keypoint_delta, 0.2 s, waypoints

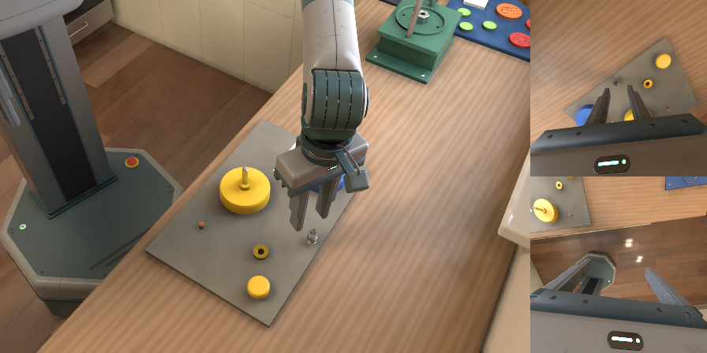R -351 452 400, 0 100 0, -73 0 -68, 128. L 99 684 464, -1 100 1, -86 0 -51, 40. Camera 1624, 3 78 62, 100 -4 0

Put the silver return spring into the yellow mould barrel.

R500500500 L509510493504502497502500500
